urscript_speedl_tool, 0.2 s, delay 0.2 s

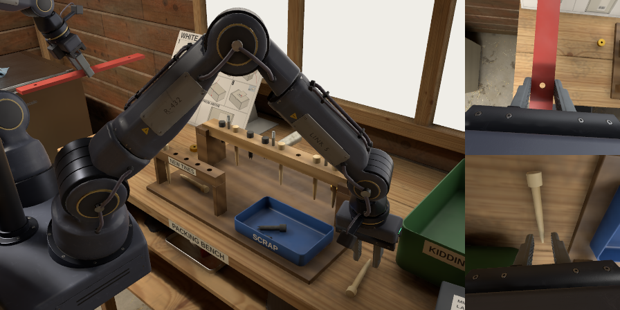R 244 622 689, 12 98 18, -83 0 56, 28. L -436 398 1248, 29 91 31, 72 0 -69, 36. Base. Camera 1492, -2 48 88, 100 4 0

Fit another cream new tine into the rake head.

speedl(in_tool([0.145, 0.003, -0.070, -0.02, -0.93, 0.01]), a=5) # right
rq_move(183) # right
speedl(in_tool([0.000, 0.000, 0.000, 0.00, 0.00, 0.00]), a=5) # left
rq_move(200) # left
set_base([0.000, 0.000, 0.00])
